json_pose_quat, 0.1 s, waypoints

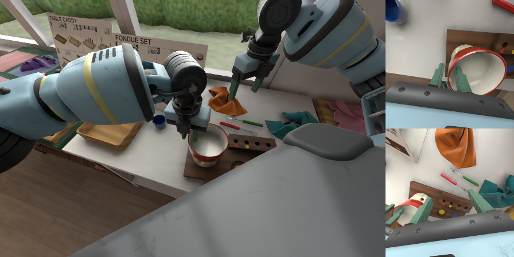R 434 -338 193, 0 0 -100, 0 -100 0, 86. L 395 -119 122, -4 -2 -100, -68 -73 4, 28. Base. Head -26 54. Camera 192 -31 473, 52 -25 -81, -43 -90 0
{"right": {"position": [0.434, -0.338, 0.193], "rotation": [0.000, 1.000, -0.001, 0.001], "gripper": 0.086}, "left": {"position": [0.395, -0.119, 0.122], "rotation": [0.015, 0.930, -0.366, -0.016], "gripper": 0.028}, "base": [0.000, 0.000, 0.000], "head": [-0.449, 0.949]}

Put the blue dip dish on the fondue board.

{"right": {"rotation": [-0.002, 1.000, -0.007, -0.001]}, "left": {"position": [0.395, -0.119, 0.142], "rotation": [0.017, 0.930, -0.366, -0.017], "gripper": 0.034}, "head": [-0.432, 0.940]}
